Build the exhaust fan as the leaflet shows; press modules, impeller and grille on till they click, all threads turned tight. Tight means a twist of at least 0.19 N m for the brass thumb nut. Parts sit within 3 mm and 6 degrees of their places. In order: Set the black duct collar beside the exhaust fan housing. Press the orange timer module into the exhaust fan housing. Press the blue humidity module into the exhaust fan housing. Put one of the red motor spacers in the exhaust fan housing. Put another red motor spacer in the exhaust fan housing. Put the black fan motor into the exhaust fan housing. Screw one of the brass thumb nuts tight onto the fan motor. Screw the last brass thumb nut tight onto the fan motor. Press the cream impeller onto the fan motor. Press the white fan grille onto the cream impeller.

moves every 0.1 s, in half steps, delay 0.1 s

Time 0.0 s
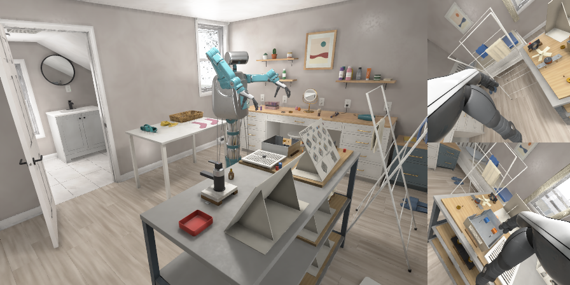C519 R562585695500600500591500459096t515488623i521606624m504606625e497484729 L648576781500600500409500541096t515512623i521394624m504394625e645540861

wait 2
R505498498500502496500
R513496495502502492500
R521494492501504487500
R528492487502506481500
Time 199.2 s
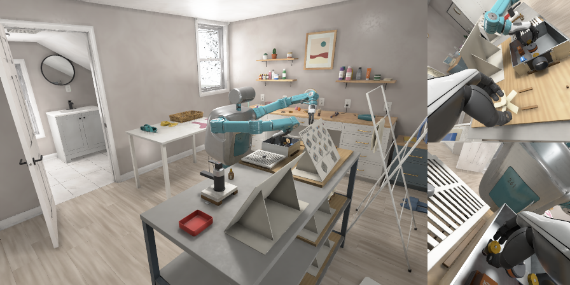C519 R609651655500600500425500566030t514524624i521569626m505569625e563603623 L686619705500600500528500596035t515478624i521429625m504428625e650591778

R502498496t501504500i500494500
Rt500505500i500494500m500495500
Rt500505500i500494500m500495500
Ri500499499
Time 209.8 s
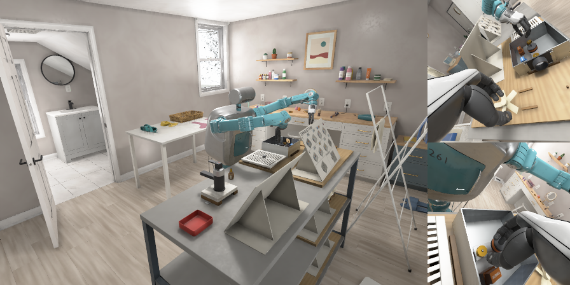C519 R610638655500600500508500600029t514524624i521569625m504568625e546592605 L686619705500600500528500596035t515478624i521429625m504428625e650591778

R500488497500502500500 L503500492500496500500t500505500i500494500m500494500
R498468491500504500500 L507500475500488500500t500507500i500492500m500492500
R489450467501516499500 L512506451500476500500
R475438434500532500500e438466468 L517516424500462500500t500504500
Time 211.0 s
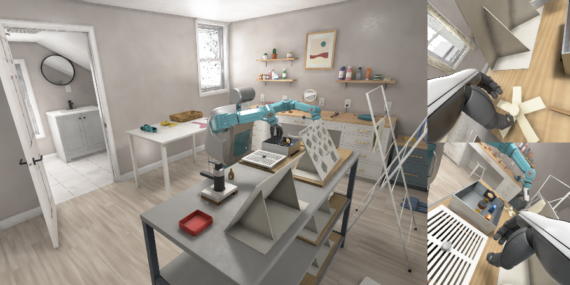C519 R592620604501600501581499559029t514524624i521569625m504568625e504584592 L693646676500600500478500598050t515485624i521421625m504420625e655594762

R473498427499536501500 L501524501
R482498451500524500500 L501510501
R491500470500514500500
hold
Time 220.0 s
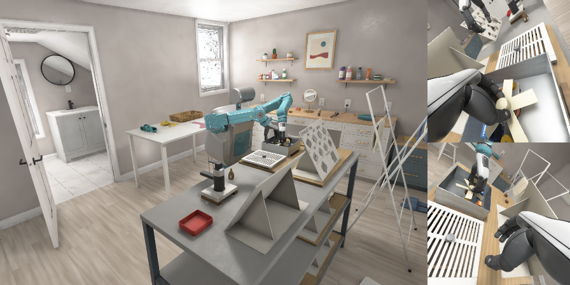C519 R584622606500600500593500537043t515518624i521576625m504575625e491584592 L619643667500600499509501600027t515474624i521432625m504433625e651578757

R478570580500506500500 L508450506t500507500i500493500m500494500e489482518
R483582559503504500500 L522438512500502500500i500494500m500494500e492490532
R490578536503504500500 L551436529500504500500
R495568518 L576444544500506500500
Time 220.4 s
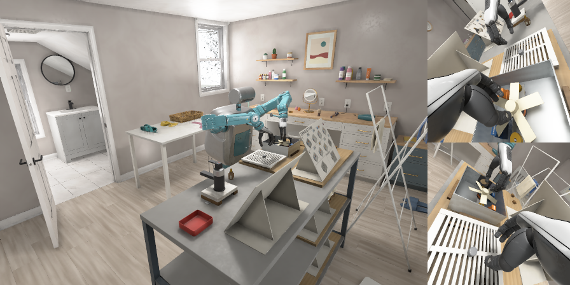C519 R579637621500600500595500533043t515518624i521576625m504575625e488587592 L622632669500600499510501599038t515480624i521427626m504427625e649577764

R500548508 L595456554500508500500
R498532504 L604466560503508500500
R499516501 L608476561503508500500e495532548
L609484563501510499500e494526538
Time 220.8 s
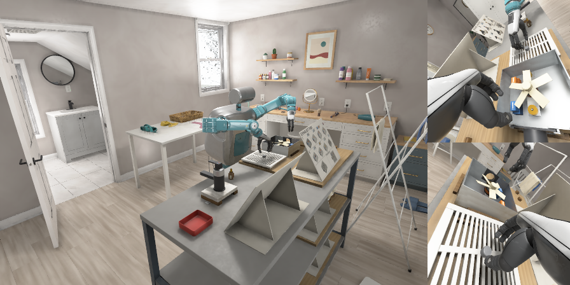C519 R579646623500600500595500532043t515518624i521576625m504575625e489589591 L642623680499600499516501599040t515481624i521426626m504426625e649585777

L609488563501510499500
L609492563501508499500
L608494561501508499500
L604498560501508499500
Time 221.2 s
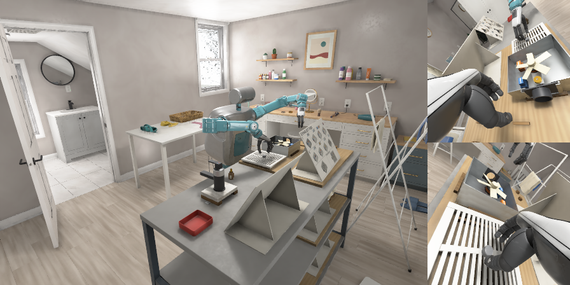C519 R579646623500600500595500532043t515518624i521576625m504575625e489589591 L665620693499600498522502598040t515481624i521426626m504426625e649591781

L590500551503508497500e505498487
Re501492501 L573502541504506499500e505492482
L553500528
L535500520501502499500
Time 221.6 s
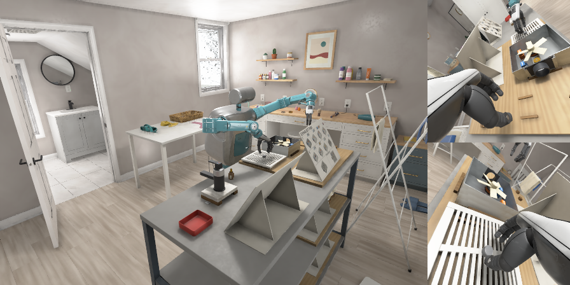C519 R579646623500600500595500532043t515518624i521576625m504575625e489588591 L683620703499600499527501596040t515481624i521426626m504426625e650590778

L517500509
hold
hold
hold
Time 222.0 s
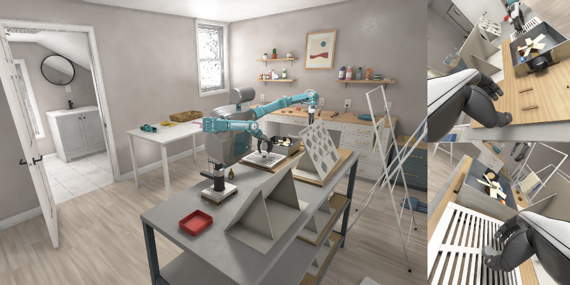C519 R579646623500600500595500532043t515518624i521576625m504575625e489588591 L686620705500600500528500596040t515481624i521426626m504426625e650590778

hold
hold
R501502499
hold
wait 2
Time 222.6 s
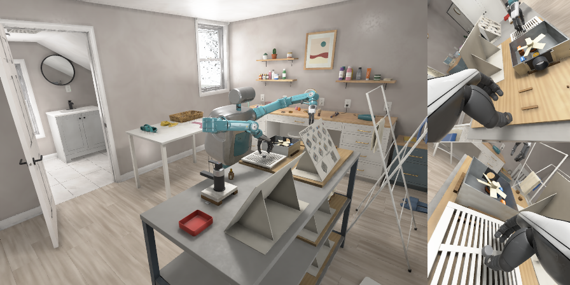C519 R579646623500600500595500532043t515518624i521576625m504575625e489589591 L686620705500600500528500596040t515481624i521426626m504426625e650590778

R499510501t500505500i500495500m500496500
R499520501
R499528501m500496500
R500530500t500504500i500495500m500496500
R500524500m500496500
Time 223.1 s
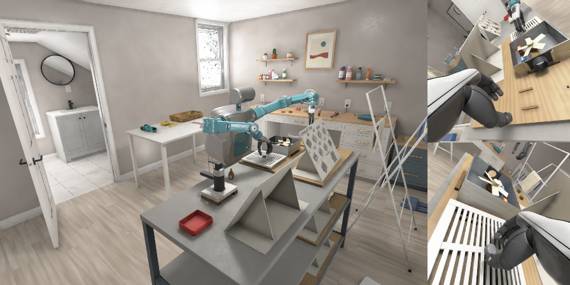C519 R579651623500600500595500532034t516522624i521571625m504571625e490591590 L686620705500600500528500596040t515481624i521426626m504426625e650590778

R500516500i500496500m500496500
Rt500503500i500495500m500496500
Rm500496500
Rt499503500i500495500m500496500
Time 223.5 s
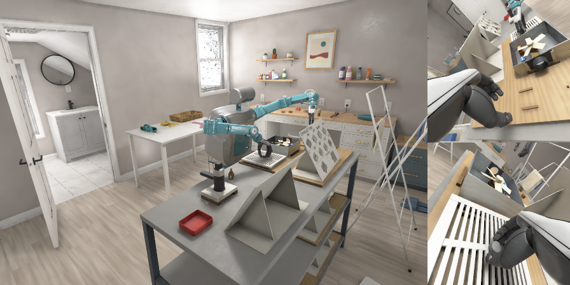C519 R579653623500600500595500532026t516525624i521566625m504567625e490591590 L686620705500600500528500596040t515481624i521426626m504426625e650590778

Rt499503500i500495500m500496500
Rt500503500i500495500m500496500
Rt500503500i500501500m500496500
Rt500499500m500496500
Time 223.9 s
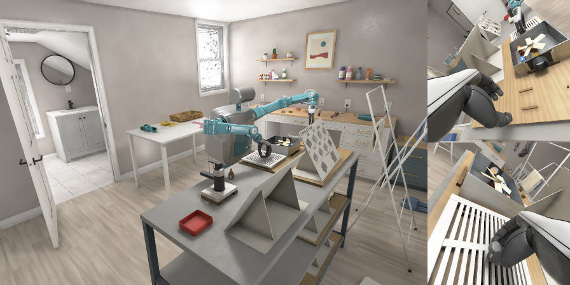C519 R579653623500600500595500532019t515528624i521562626m504561625e490591590 L686620705500600500528500596040t515481624i521426626m504426625e650590778

Rt500501500i500497499m499500500
Rt501509498i500491498m500498499
R500500500t501515496i499488497m500496498
R500494500t502517495i499488496
R500486500t502517495i499488496m500495498
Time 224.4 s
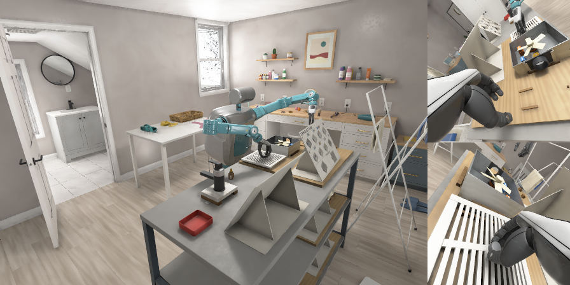C519 R579653623500600500595500532016t515529624i521560625m504560625e490591590 L686620705500600500528500596040t515481624i521426626m504426625e650590778

R500470500t502518494i499487495
R500458500t502517495i499488496
R500454500t502518494i499487495
R500460500t502520493i499486494m501494497e498480507
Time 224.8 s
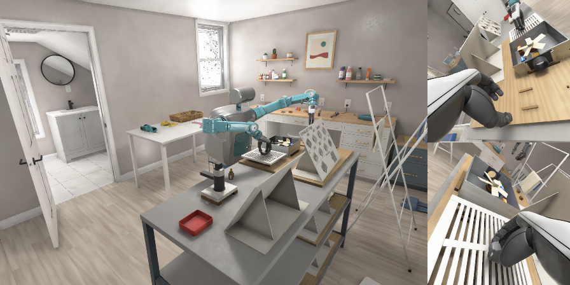C519 R579646623500600500595500532015t515530624i521560625m504560625e489589591 L686620705500600500528500596040t515481624i521426626m504426625e650590778

R500476500t502523492i499484494m501493497
Rt502524492i499483494
hold
hold
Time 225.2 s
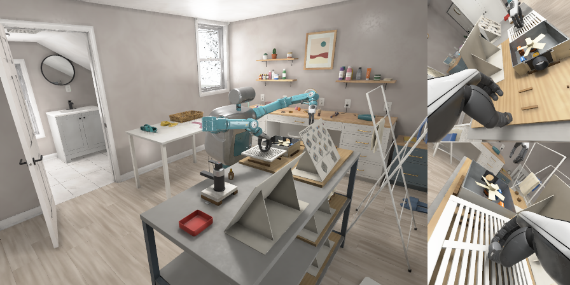C519 R579643623500600500595500532015t515530624i521560626m504560625e488587591 L686620705500600500528500596040t515481624i521426626m504426625e650590778

hold
R500478500
R503456503
R512434513
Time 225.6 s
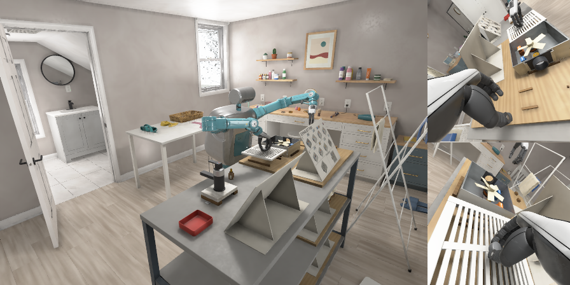C519 R579639623500600500595500532015t514530624i521560626m504561625e488586592 L686620705500600500528500596040t515481624i521426626m504426625e650590778

R527426529
R553444557e563446515
R573472582501502499500e595442524
R584490594e612446533
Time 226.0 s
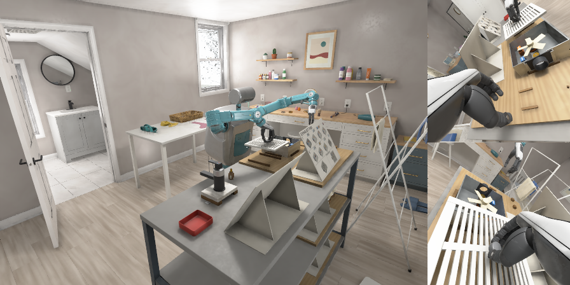C519 R589628634500600500595500531015t514530624i520560626m504561625e501576595 L686620705500600500528500596040t515481624i521426626m504426625e650590777

R585496596e613454540
R584498594e613464549
R582500593503500497500e604472554
R576502583
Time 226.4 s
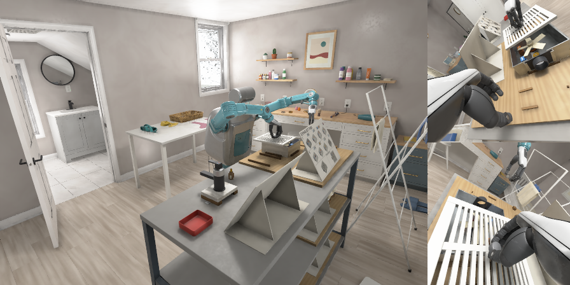C519 R607627654500600501595500531015t514530624i521560626m504561625e525568605 L686620705500600500528500596040t515481624i521426626m504426625e650590777

R566504572
R550512557502502496500
R538520541 L500500500
R522522521
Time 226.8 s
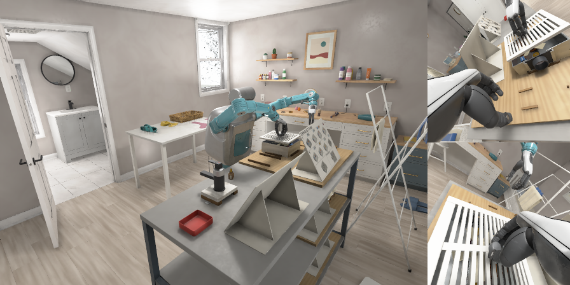C519 R618630666502600502595498530015t514530624i520560626m504561625e538567613 L686620705500600500528500596040t515481624i521426626m504426625e650590777

R510520507e514502509
R501512501e504498504
Re501500501
hold
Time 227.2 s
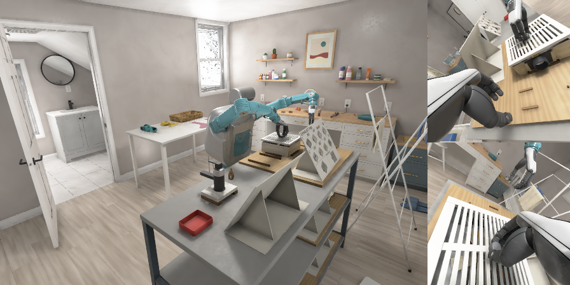C519 R619633668502600502595497530015t514530624i520560626m504561625e540567615 L686620705500600500528500596040t515481624i521426626m504426625e650590777

hold
Rt504523492i500483493
R500500500
R501502499503502500500
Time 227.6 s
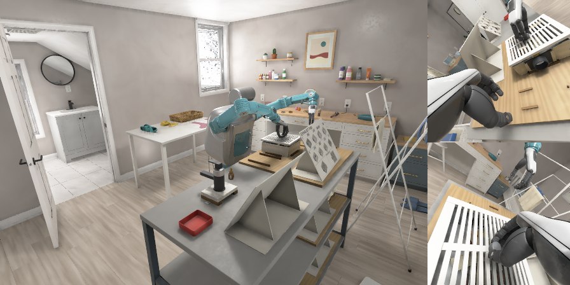C519 R619633667502600502595497530015t514530624i522559625m504561625e540568614 L686620705500600500528500596040t515481624i521426626m504426625e650590777

R501504499
R500504497
R500506500
R500506500
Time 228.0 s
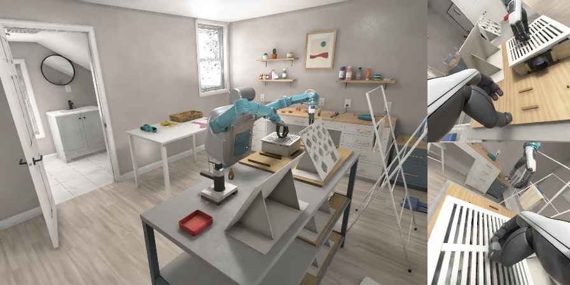C519 R620634667502600503596497529014t515530624i523559625m504561625e540568614 L686620705500600500528500596040t515481624i521426626m504426625e650590777

R500508500
R500508500
R499506501
hold
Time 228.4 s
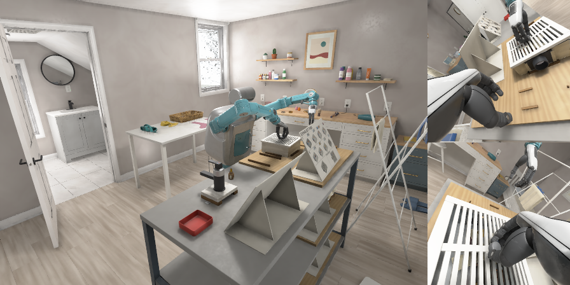C519 R620636667502600504596497529014t515530624i523559625m504561625e541569614 L686620705500600500528500596040t515481624i521426626m504426625e650590777

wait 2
R500500500t505523491m500492496
R500502500500502500500
R500510500
R500514500e503496506
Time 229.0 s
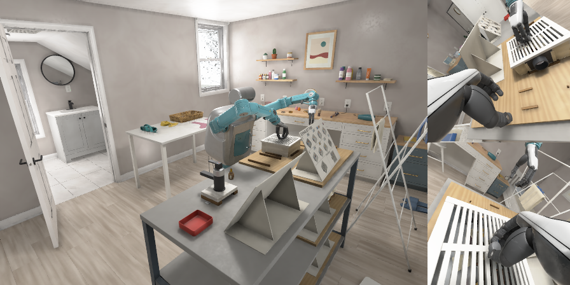C519 R620636667502600503596497529014t515530624i523559625m504560625e541569614 L686620705500600500528500596040t515481624i521426626m504426625e650590778

R500520500
R500524500
Rt503524492
R499520499
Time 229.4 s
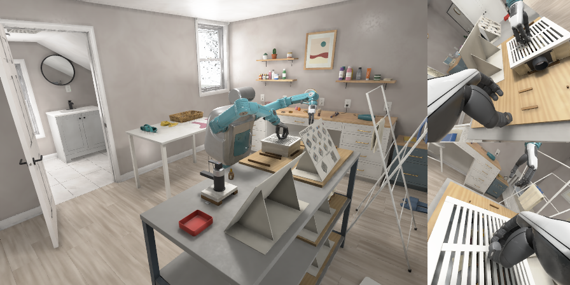C519 R620637667503600503596496529014t515530623i523559625m504560624e541568615 L686619705500600500528500596040t515481624i521426626m504426625e650590777

R500508500
R500498500
R500492500
R500490500
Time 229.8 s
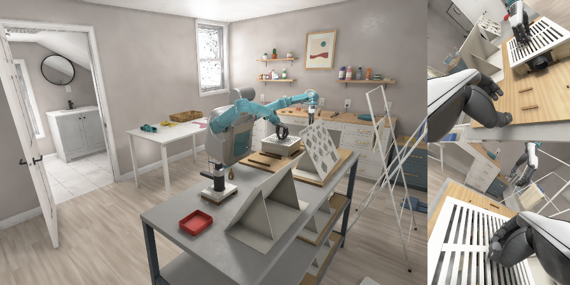C519 R620636667502600503596498528014t514530624i523559625m504560624e541568615 L686620705500600500528500596040t515481624i521426626m504426625e650591777

hold
hold
R500496500t502518494i498488495m500495497
R500500500t501506498i499496498m500498499 L500500500
Rt500499500i500501500m500501500
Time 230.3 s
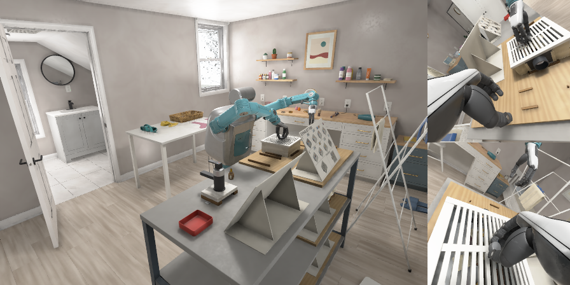C519 R620636667502600503596497529015t514530624i523559625m504561625e541568615 L686620705500600500528500596040t515481624i521426626m504426625e650590777

R500498500t500499500i500501500m500501500
R499484499t500498500i500502500m500502500
R499468496t500498500i500502500m500502500
R492452483t500495500i500507500m500506500
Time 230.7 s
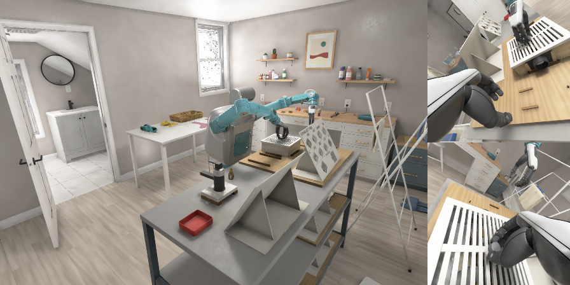C519 R620634667502600503596497529019t514528624i523561625m504562625e540568614 L686620705500600500528500596040t515481624i521426626m504426625e650590777

R485448465500498500500t501495500i500509500m500507500
R472454434499496501500i499508500m500506500e447504459
R462466405499496501500e430514447
R454476388499494501500m501502500e420528440
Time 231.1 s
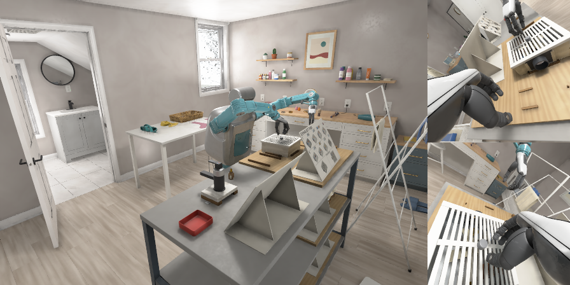C519 R615624657502600503595497530032t515523624i522570625m504569625e529568606 L686620705500600500528500596040t515481624i521426626m504426625e650590777

R451482385499494501500i499500500e425538444
R453486383497494503500e430540453
R453490383497494503500e432538462
R451494382499494501500e436538469
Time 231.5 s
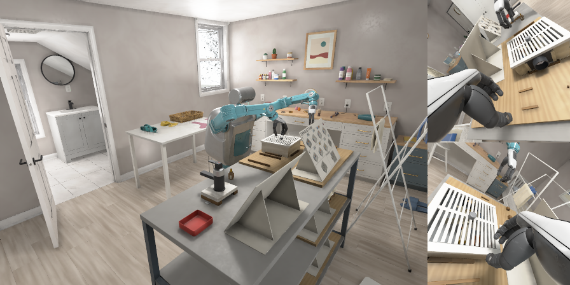C519 R605620633501600502594498534033t515522624i521571625m504571625e513577596 L686620705500600500528500596040t515481624i521426626m504426625e650590777

R451496382499494501500e443534476
R453496383497494503500
R455496389497494503500
R460498403
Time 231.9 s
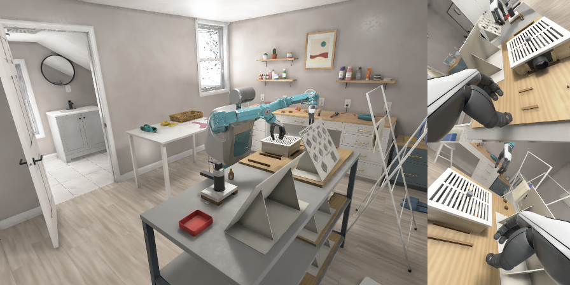C519 R595619608501600501592499538033t515522624i521571625m505571625e502584592 L686620705500600500528500596040t515481624i521426626m504426625e650590777

R468500421499496501500
R478500444
R486500464499498501500e493498501
R492500483e499494501
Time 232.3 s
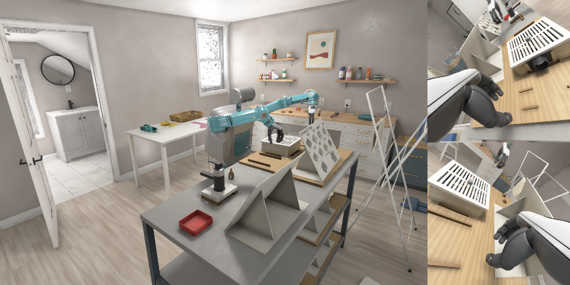C519 R588619593500600501591499541033t515522624i521571625m505571625e499587591 L686620705500600500528500596040t515481624i521426626m504426625e650591777

hold
hold
hold
hold
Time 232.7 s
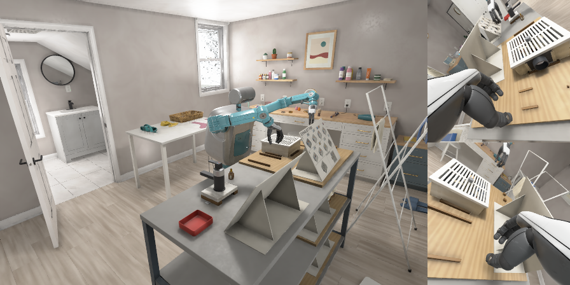C519 R587619592500600500591500541033t515522624i521571625m505571625e499587591 L686620705500600500528500596040t515481624i521426626m504426625e650590777

hold
hold
hold
hold
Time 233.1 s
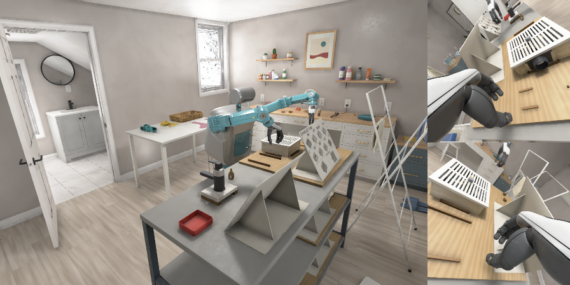C519 R588619592500600500591500541033t515522624i521571625m505571625e499587591 L686620705500600500528500596040t515481624i521426626m504426625e650590777

hold
hold
hold
hold
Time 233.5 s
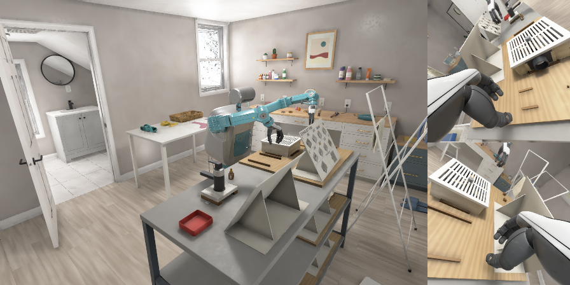C519 R588619592500600500591500541033t515522624i521571625m505571625e499587591 L686620705500600500528500596040t515481624i521426626m504426625e650590777

done
